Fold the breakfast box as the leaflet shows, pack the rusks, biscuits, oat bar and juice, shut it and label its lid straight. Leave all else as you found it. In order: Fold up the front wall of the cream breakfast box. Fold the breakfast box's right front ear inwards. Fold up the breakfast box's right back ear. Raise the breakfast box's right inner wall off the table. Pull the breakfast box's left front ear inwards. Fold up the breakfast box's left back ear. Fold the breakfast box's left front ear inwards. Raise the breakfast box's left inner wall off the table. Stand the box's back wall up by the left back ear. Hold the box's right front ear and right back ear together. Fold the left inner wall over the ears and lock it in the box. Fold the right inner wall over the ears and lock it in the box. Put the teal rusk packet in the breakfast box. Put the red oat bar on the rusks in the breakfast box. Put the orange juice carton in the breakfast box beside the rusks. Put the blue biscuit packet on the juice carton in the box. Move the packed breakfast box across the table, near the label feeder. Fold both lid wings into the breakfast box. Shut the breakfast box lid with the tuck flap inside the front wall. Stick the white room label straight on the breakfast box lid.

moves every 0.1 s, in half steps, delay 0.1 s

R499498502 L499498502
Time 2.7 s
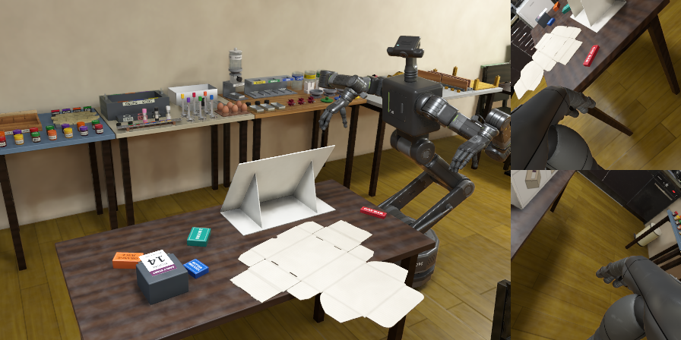C523 R600665785500600500406500467096t515488623i521606624m504606625r487607622l472604602e600627869 L717673688500600500594500533096t515512623i521394624m504394625r487393622l472396602e779671741

R500492502e504486499 L500492502
R500476502e511458503 L500478502e490498492
R502456501499500502500e518432506 L502460501499500502500e484490487
R503442503e522418507 L500444502e483480484
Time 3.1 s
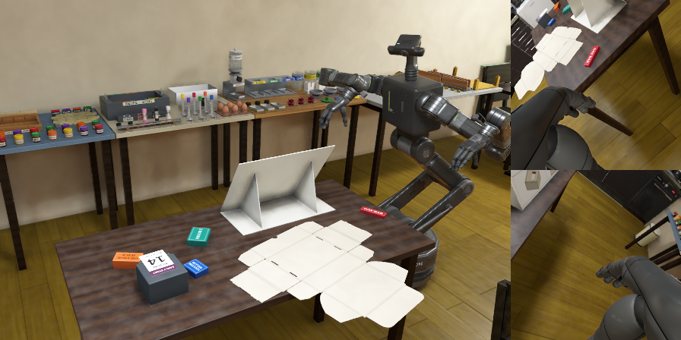C523 R600662785500600500406500467096t515488623i521606624m504606625r487607622l472604602e601624869 L717670688500600500594500533096t515512623i521394624m504394625r487393622l472396602e778671740

R501438504e522420507 L501438504e487468481
R499446502e520432505 L499444502e487466483
R496456501e517442502 L499454502e491468488
R498466500e515452500 L498462500e492470492
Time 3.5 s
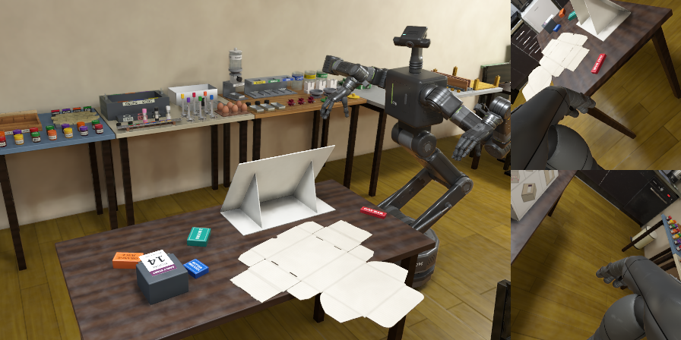C523 R601651785499600500406499467096t515488623i521606624m504606625r487607622l472604602e605609871 L718660689499600500594501533096t515512623i521394624m504394625r487393622l472396602e775666737

R498466500500500498500e515450500 L496462501500500498500e487472491
R496474501e513452501 L496468501e486476495
Re510466499 Le485488498
hold
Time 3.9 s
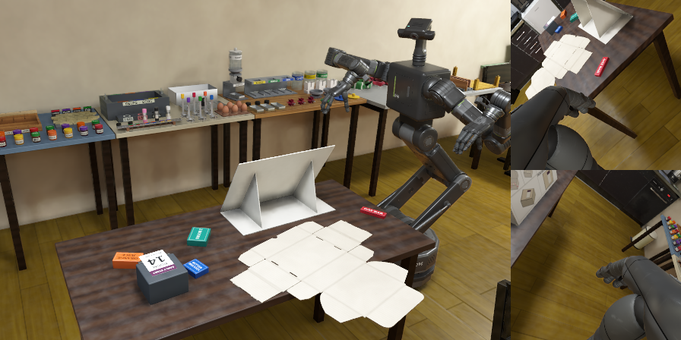C523 R600645785500600500406500467096t515488623i521606624m504606625r487607622l472604602e608599872 L717653688500600499594501533096t515512623i521394624m504394625r487393622l472396602e773660736

L499500502502500500500
hold
R499496502500500500500
hold
